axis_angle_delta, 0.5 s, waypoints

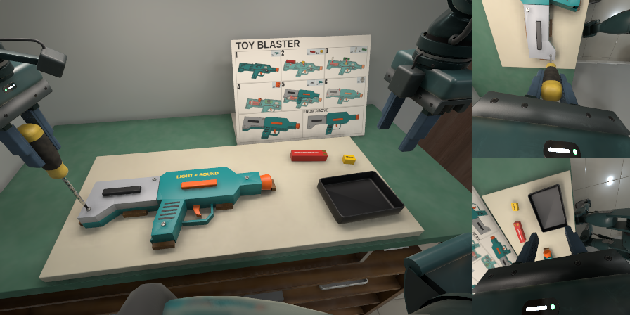R 317 -392 222, 0 -1 -100, -98 21 0, 52. L 456 173 226, 1 0 -100, -92 39 -1, 29. Base. Head -19 43. Camera 108 -27 460, 69 -24 -68, -33 -95 0

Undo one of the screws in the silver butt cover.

right position: 0.0 0.0 0.0
left position: 0.2 0.4 0.0; rotation: 0.00 0.00 -1.00 67.2; gripper: 0.0
base: 0.0 0.0 0.0
